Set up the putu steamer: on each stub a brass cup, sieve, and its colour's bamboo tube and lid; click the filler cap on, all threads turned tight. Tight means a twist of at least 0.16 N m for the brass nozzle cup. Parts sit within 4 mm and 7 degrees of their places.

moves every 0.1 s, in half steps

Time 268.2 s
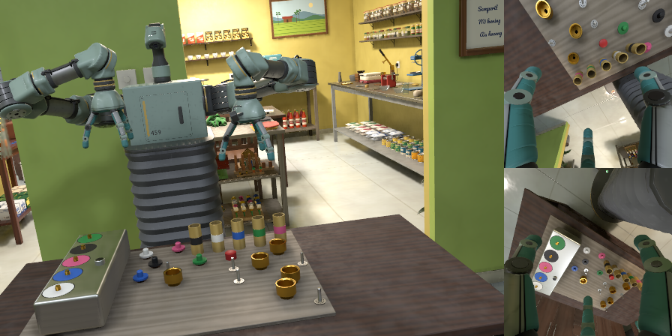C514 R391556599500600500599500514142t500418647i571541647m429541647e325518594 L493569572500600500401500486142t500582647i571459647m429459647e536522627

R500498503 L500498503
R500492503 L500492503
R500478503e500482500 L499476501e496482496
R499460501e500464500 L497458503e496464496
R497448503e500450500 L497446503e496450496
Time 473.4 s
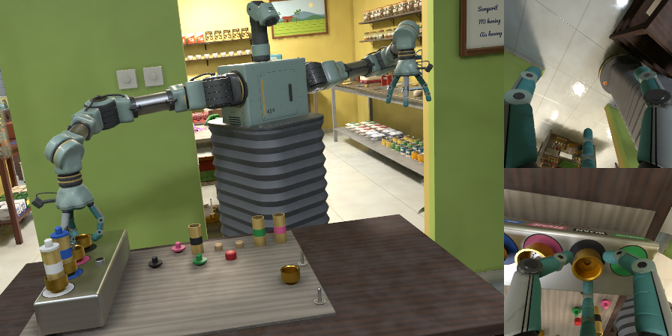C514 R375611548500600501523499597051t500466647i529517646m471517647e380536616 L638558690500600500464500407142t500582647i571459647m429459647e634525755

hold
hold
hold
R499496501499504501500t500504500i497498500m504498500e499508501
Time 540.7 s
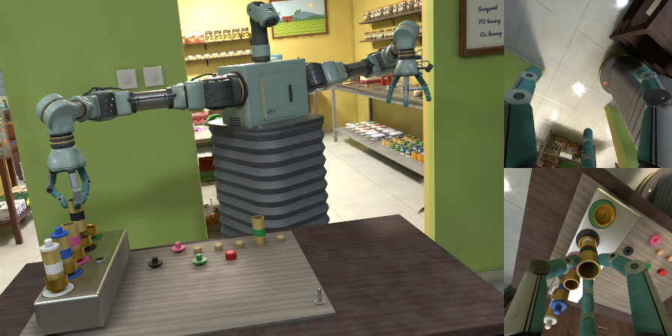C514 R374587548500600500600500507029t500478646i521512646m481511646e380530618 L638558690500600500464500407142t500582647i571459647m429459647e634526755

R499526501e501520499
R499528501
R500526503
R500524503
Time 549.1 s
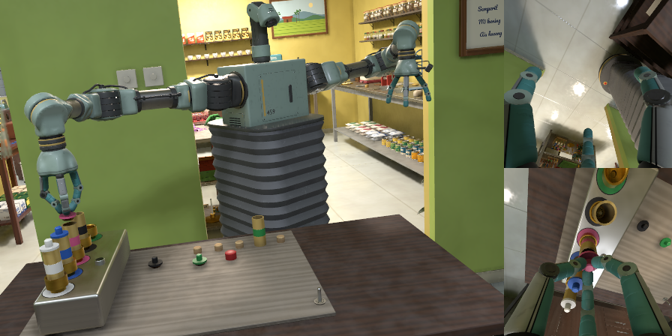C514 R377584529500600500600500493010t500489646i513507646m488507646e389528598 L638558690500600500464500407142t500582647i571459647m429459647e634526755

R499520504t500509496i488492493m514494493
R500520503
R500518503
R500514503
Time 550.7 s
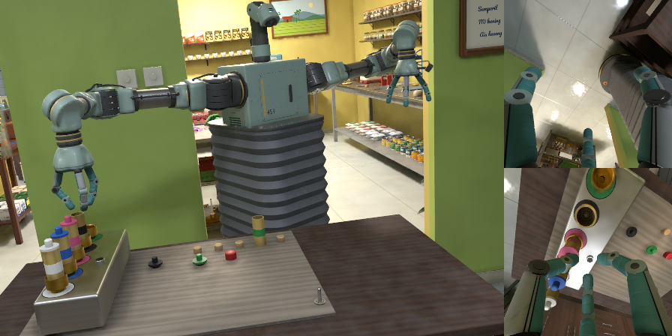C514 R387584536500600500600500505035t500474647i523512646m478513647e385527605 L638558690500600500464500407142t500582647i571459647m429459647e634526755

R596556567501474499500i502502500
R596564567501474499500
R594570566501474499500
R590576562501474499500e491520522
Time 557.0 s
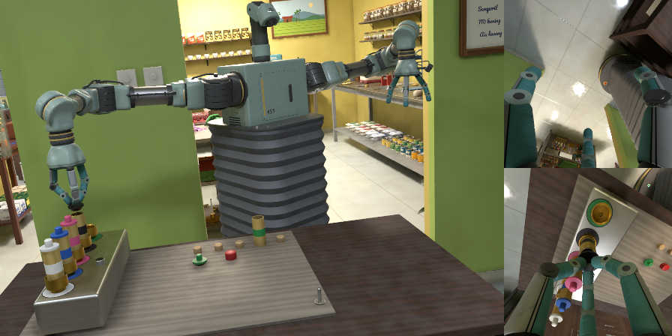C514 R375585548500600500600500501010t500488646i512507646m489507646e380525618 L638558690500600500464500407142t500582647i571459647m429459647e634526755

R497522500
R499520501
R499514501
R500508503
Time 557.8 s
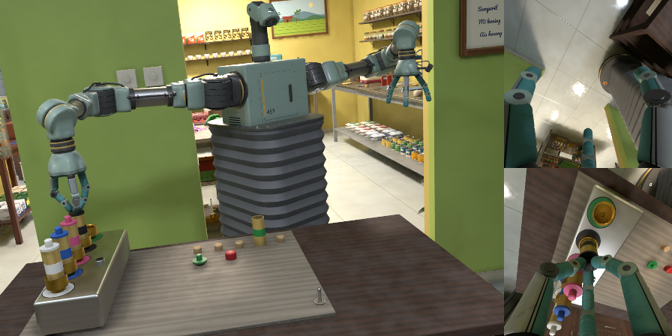C514 R374589548500600500600500501010t500488646i513507646m489507646e380526618 L638558690500600500464500407142t500582647i571459647m429459647e634526755

R500496503500506500500t500499500i499500500m501500500
R500480503500504500500t500498500i501501500m499501500
R499462501500498500500t500497500i502501500m498501500
R499440501t500497499i503502499m497502499e503480497
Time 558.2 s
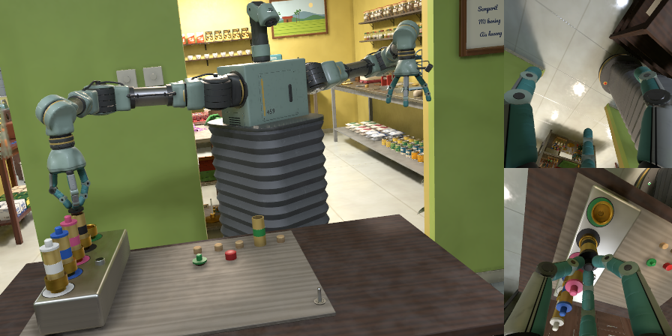C514 R374585548500600500600500499015t500485646i515508646m487508647e380525618 L638558690500600500464500407142t500582647i571459647m429459647e634526755

R499428504t500492500i507504500m493504500e503476497
R500434503t500489500i509506500m490506500e503480497
R500448503t500490501
R500470503
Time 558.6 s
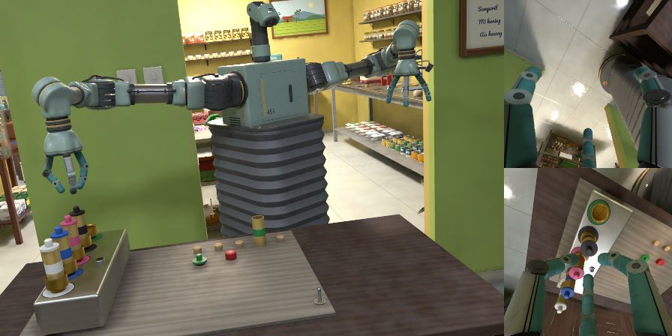C514 R374575548500600500600500500036t500474647i523513646m478513646e380522618 L638558690500600500464500407142t500582647i571459647m429459647e634526755

Rt500498500m497501500
hold
Ri500500501
hold
B500500501
B500500509
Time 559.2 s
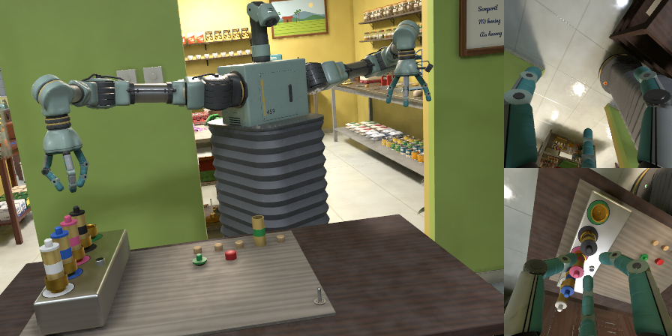C514 R374574548500600500600500500039t500473646i524514647m476514646e380521618 L638558690500600500464500407142t500582647i571459647m429459647e634526755

B500501525
B499501542
B499501555
B499501563
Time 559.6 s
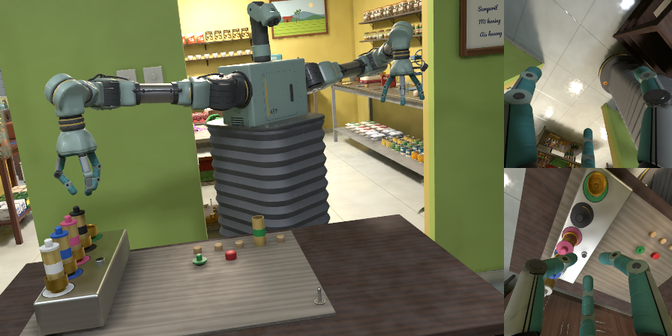C514 R391574535501600500599499511039t500473646i524514647m476514646e389521605 L637558705500600500475500403142t500582647i571459647m429459647e625526770

B499502565
B499502562
B499501554
B499501542
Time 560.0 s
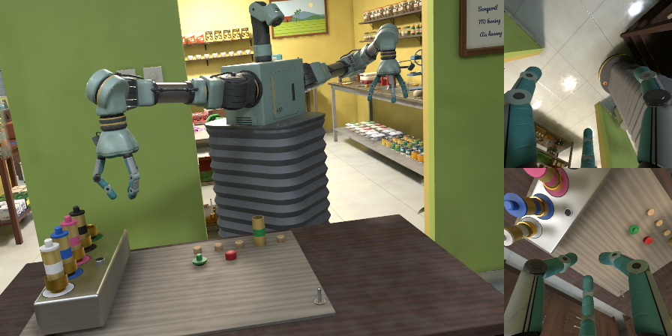C514 R421574517500600500596500529039t500473646i524514647m476514646e406521586 L631558730500600500493500400142t500582647i571459647m429459647e608526791

B500501525
hold
hold
hold
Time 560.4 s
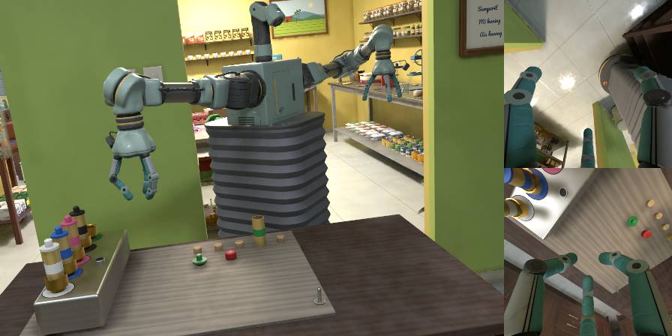C514 R429574514500600500594500533039t500473646i524514647m476514646e411521582 L629558736500600500497500400142t500582647i571459647m429459647e603526796

hold
hold
hold
R511488500500498500500t500502500i497498500m502499500
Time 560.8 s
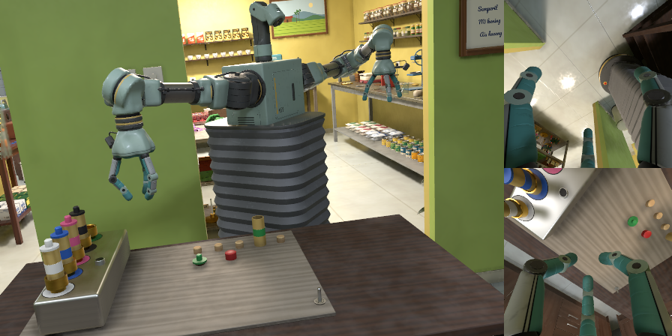C514 R429574514500600500594500533039t500473646i524514647m476514646e411521582 L629558736500600500497500400142t500582647i571459647m429459647e603526796

R527482495500496500500i497498499
R558490488500492500500t500505499i492496497m507496498
R583508481500492500500t500501500i498499499m501499500
R603528478500492500500t500504499i494497498m506497498
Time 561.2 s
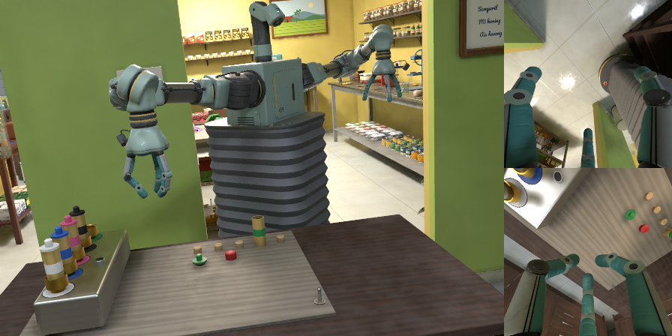C514 R437573512500600500593500537029t500476646i518511645m480511646e414521578 L629558736500600500497500400142t500582647i571459647m429459647e604526796

R611540475500492500500t500499500i502501501m499501501
R614548475500492500500t500503499i497498499m504498499
R614552475499492499500t500499501i503502502m498501501
R612554476499492499500
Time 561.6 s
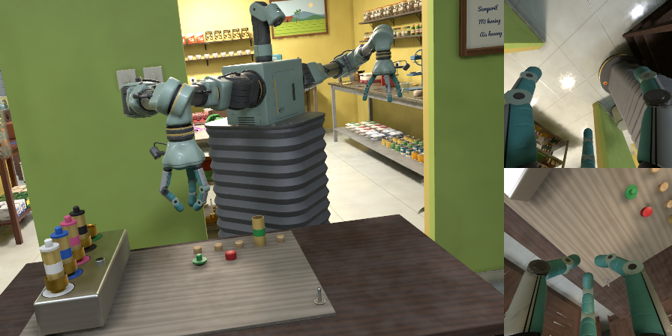C514 R460583506500600500591500542027t500477646i518511646m482511646e423525568 L629558736500600500497500400142t500582647i571459647m429459647e603526796

R612554476499492499500
R612554476500492500500
R611554475500492500500
R611554475500490500500
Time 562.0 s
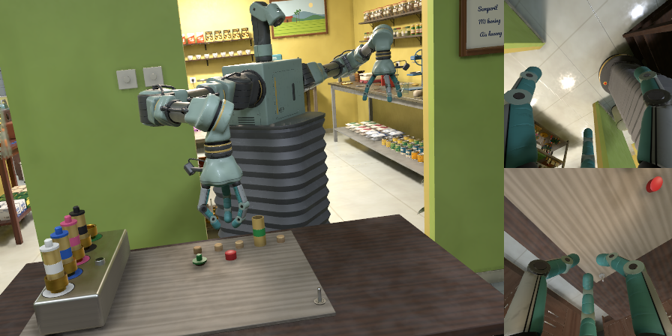C514 R480593501500600501589500547030t500476647i520512647m480512646e435530559 L629558736500600500497500400142t500582647i571459647m429459647e603526796

R611554475499490499500
R612556476499492499500
R611556475499492499500e603532459
R611558475500492500500
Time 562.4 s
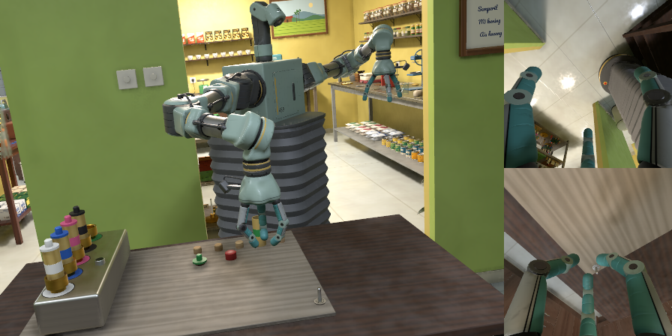C514 R500604497500600501586499551030t500476647i520512647m480512646e452537551 L629558736500600500497500400142t500582647i571459647m429459647e603526796

R608558475499492499500
R605564478499492499500
R598566479499492499500
R581566483499492501500
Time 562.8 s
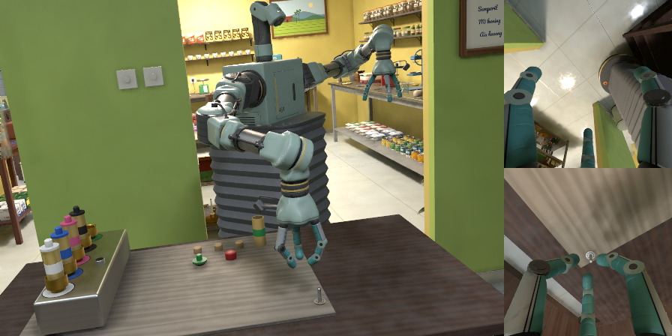C514 R518616492501600501583499556030t500476647i520512647m480512646e472543547 L629558736500600500497500400142t500582647i571459647m429459647e603526796

R562560486499492501500
R535550492499492501500
R515538498
R503522500499498499500
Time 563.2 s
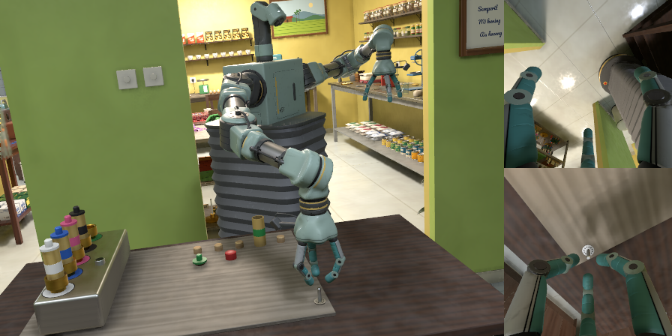C514 R525625490500600501581500559030t500476647i520512647m480512646e486549547 L629559736500600500497500400142t500582647i571459647m429459647e603526796

hold
R497500503
hold
hold
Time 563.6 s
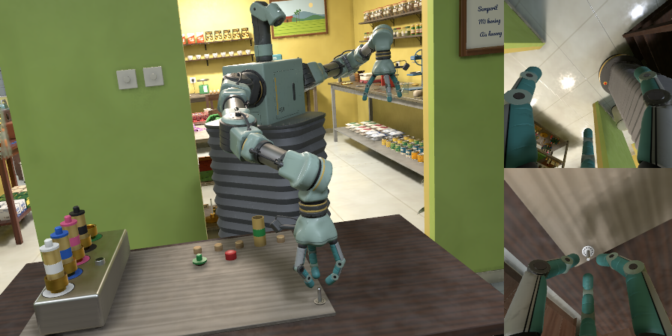C514 R525625491500600501581500559030t500476647i520512647m480512646e486550547 L629558736500600500497500400142t500582647i571459647m429459647e603526796

R499506501t500504500i496497500m503498501
R499516501t500505500i495497500
R500524503t500505500m504498500
R497526503t500505500i495497500m505497500
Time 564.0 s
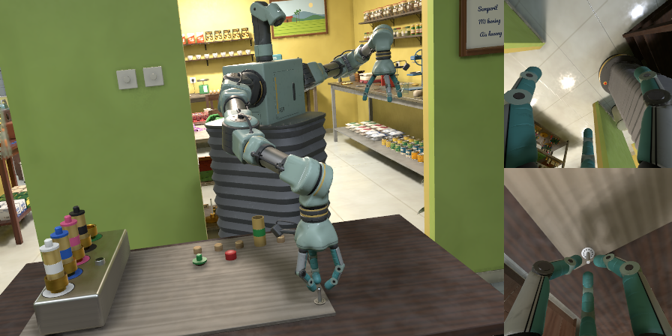C514 R525629490500600501581500559021t500482647i516509647m483510647e487551548 L629558736500600500497500400142t500582647i571459647m429459647e603526796

R497522503t500505500i495497500m505497500
R497516503t500505500i495497500m505497500
R500506503t500505500i495497500m505497500
Rt500505500i495497500m505497500
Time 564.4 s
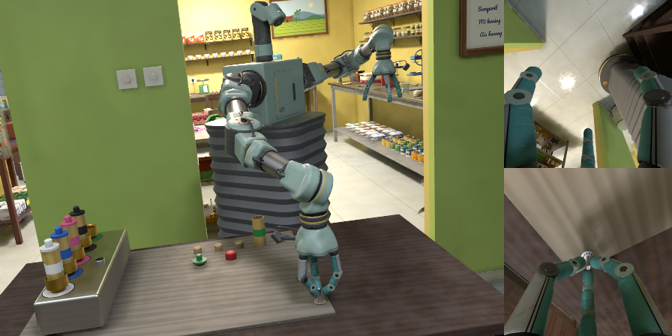C514 R525632490500600501581500559008t500488647i510506647m489507647e489553548 L629558736500600500497500400142t500582647i571459647m429459647e603526796

Rt500505500i495497500m505497500
Rt500505500i494497499m506497499
Rt500502499i496498498m504498498
R497494503t500505496i492495494m508495494
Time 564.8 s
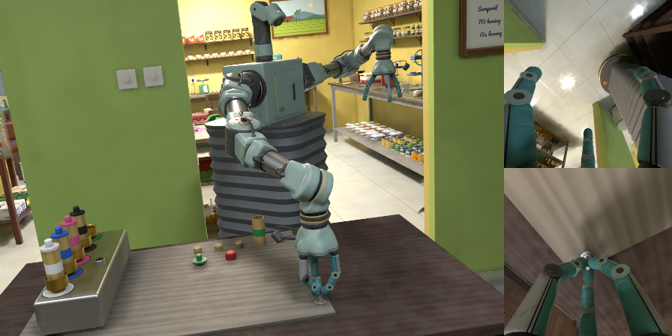C514 R525632491500600500581500559004t500490648i508505648m491505648e489553548 L629558736500600500497500400142t500582647i571459647m429459647e603526796

R497480503t500509494i488493491m512493492
R497464503
R499456501i488494493
R497460503
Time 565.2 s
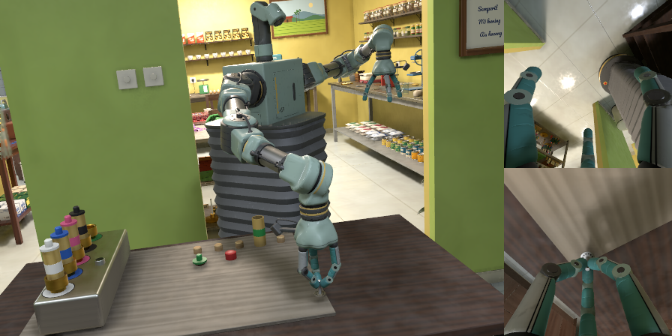C514 R525627491500600500581500559002t500490646i507504646m491505647e486551547 L629558736500600500497500400142t500582647i571459647m429459647e603526796

R497474503
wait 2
R499496501
hold
B500500499
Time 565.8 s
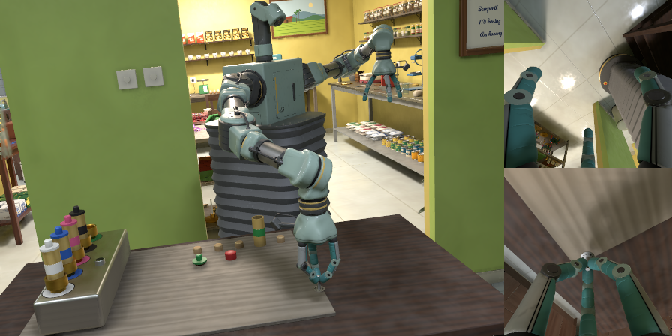C514 R525624490500600500581500559002t500490646i508504646m491505647e485549547 L629558736500600500497500400142t500582647i571459647m429459647e603526796

B499500491
B498501475
B497502458
B497503445
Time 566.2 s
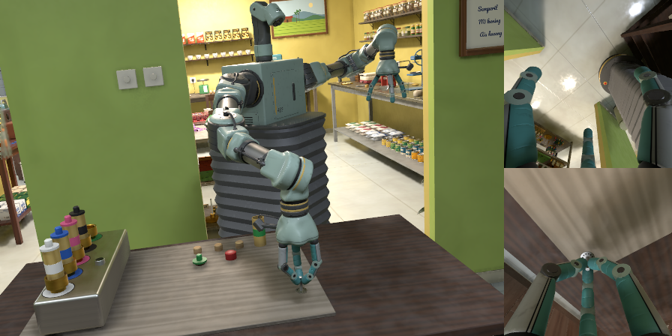C514 R511624490500600500585500553002t500490646i508504646m491505647e475549549 L632559728500600500490500400142t500582647i571459647m429459647e610526790

B496503437
B496503434
B496503436
B496503443
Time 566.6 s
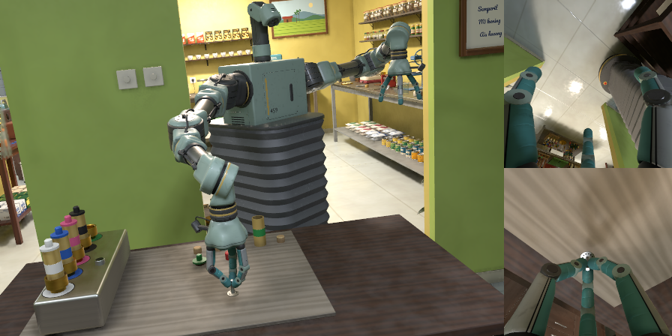C514 R472624495500600500593500536002t500490646i508504646m491505647e449549560 L637558705500600500471500404142t500582647i571459647m429459647e627526770

B497502454
B498501470
Ri489495494 B499501487
hold
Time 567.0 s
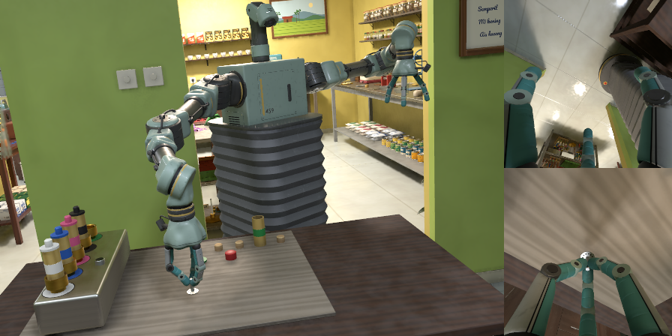C514 R453624500501600500596499526002t500490646i508504647m491505647e436549567 L637558693500600500462500407142t500582647i571459647m429459647e634526758

hold
hold
hold
hold
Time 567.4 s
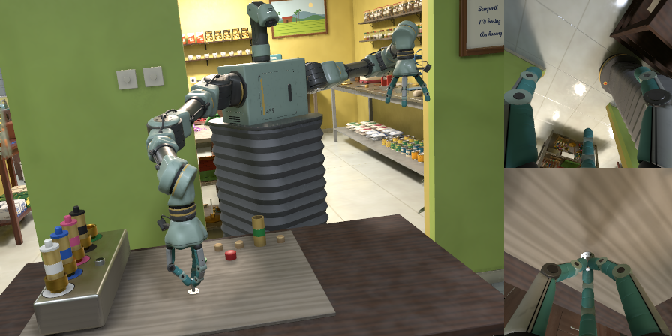C514 R454624500500600500596500527003t500490646i508504647m491505647e437549567 L638559693500600500462500407142t500582647i571459647m429459647e634526759

R495478506
R489460512
R467440529500502500500
R444432549500504500500
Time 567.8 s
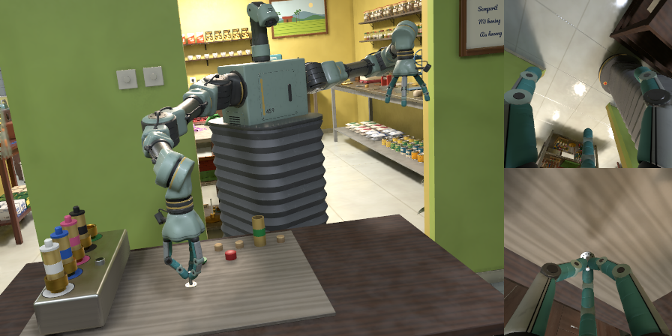C514 R452619502500600500596500527003t500490646i508504647m491505647e431546568 L638558693500600500462500407142t500582647i571459647m429459647e634526759

R420432568500504500500
R408436578500504500500
R404442583501504499500
R403448584501504499500
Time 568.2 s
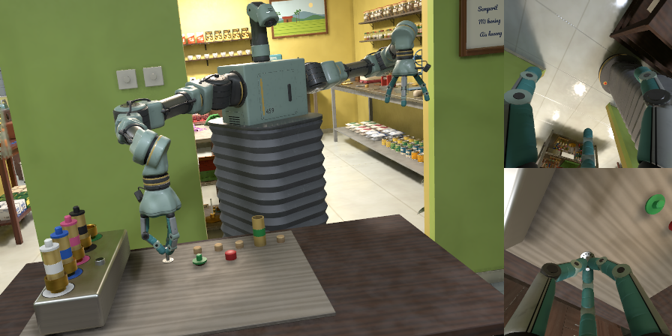C514 R437608514500600500597500524003t500490646i508504647m491505647e410539579 L637558694500600500462500407142t500582647i571459647m429459647e634526759

R403452584501504499500
R401456586
R401456586500504500500
R400454584500504500500
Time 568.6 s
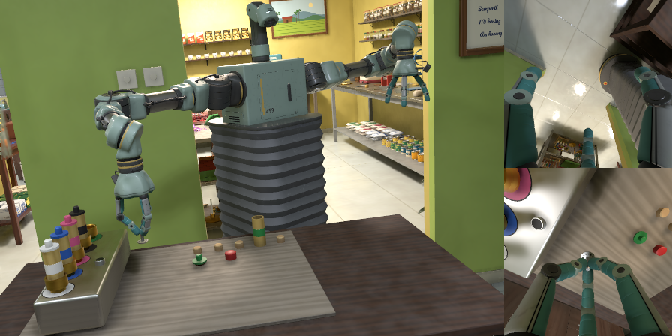C514 R422601527501600500598499522003t500490646i508504647m491505647e394531595 L638558693500600500462500407142t500582647i571459647m429459647e634526759

R400454584500504500500
R401454586e447464590
R401456586501504501500e454466591
R400458587e458472595
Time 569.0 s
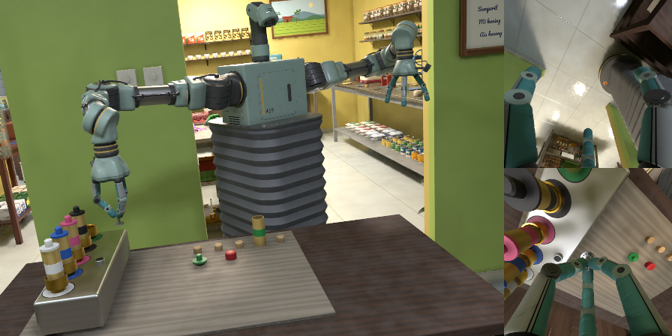C514 R402592544500600500598500520002t500490646i508504647m491505647e384524612 L638558693500600500462500407142t500582647i571459647m429459647e634526759

R398464586500504500500
R397472587501504499500
R398488586501504499500
R405508581501504501500
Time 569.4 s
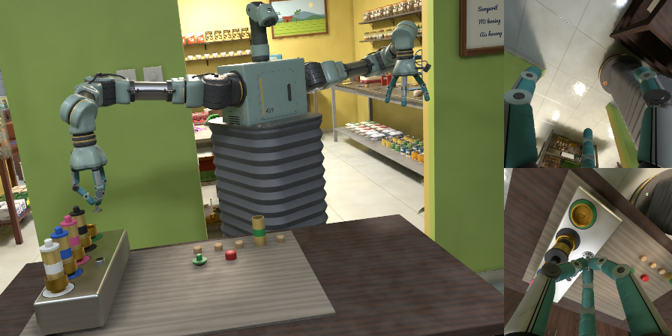C514 R383588559501600500599499517002t500490646i508504647m491505647e378519628 L638558693500600500462500407142t500582647i571459647m429459647e634525759

R426536565501504501500
R451554544500504500500e490524534
R473556524
R488544510500502500500
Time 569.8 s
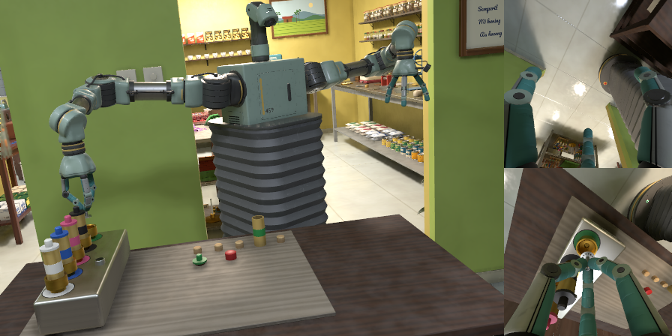C514 R373596568501600500599499515002t500490646i508504647m491505647e376521636 L638558694500600500462500407142t500582647i571459647m429459647e634525758

R496526504
hold
hold
Ri489495494m512493493
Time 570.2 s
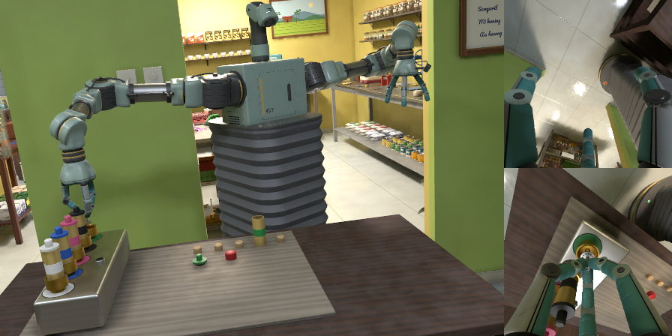C514 R373599568501600501599499514002t500490646i508504647m491505647e376523636 L638558693500600500462500407142t500582647i571459647m429459647e634525758

hold
R499498501
R499506501
R499516501
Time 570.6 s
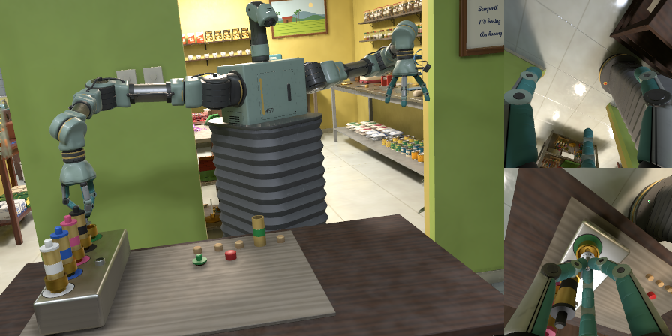C514 R372600568501600501599499514002t500490646i508504647m491505647e376523635 L638558693500600500462500407142t500582647i571459647m429459647e634525758

R500526503
R500528503
R500526503
R499520501
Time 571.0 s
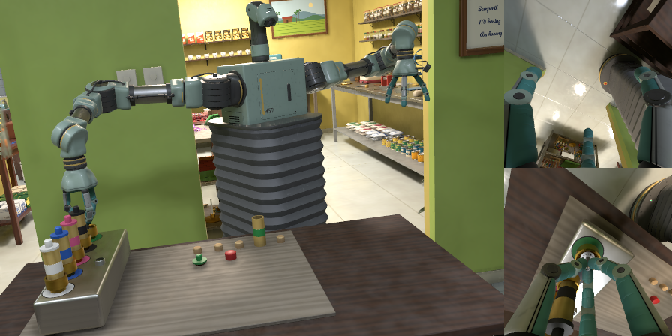C514 R372605568501600501599499515002t500490646i508504647m491505647e376525635 L638558693500600500462500407142t500582647i571459647m429459647e634525758

R499512501
R499506504
R500502503
hold
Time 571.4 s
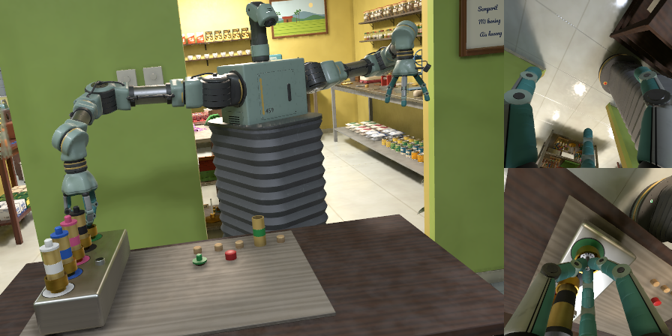C514 R372607568500600501599499515002t500490646i508504647m491505647e376525634 L638558693500600500462500407142t500582647i571459647m429459647e634525758

hold
hold
R500498503500504500500t500504498i494498497m506496496
R500496503500506500500t500500499i499500500m501500500
R500496503500506500500t500498500i501501500m499501500
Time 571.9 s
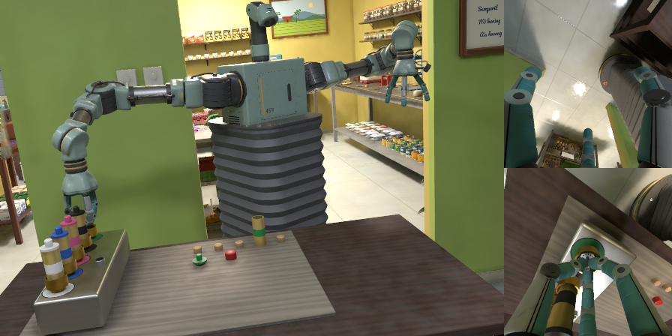C514 R372607568501600501599499513004t500490646i508504647m491505647e376525634 L638558693500600500462500407142t500582647i571459647m429459647e634525758

R499492501t500497500i502501500m498501500
R499478501499498501500t500497500i503502499m497502499
R501460501499494501500t500493500i508505499m493504499
R516442504500490500500t500485500i514508500m487508500e499482513
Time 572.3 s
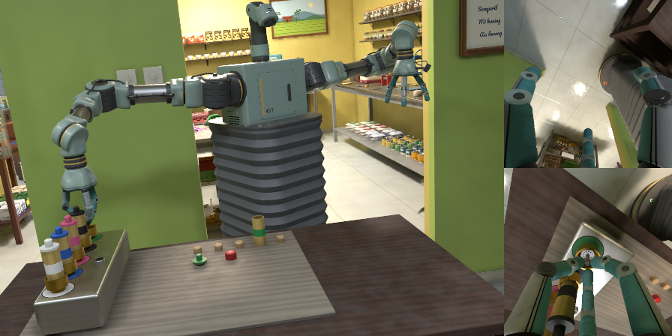C514 R373603568500600500599500514016t500483646i513508646m486508646e376524635 L638558693500600500462500407142t500582647i571459647m429459647e634525758

R537436507500486500500t500478500i520511500m481511500e501474514
R573448510500482500500t500482500i517510500m484510500e500478511
R604468515500478500500m489506500e502482504
R626484514499476499500i505503500e501496496
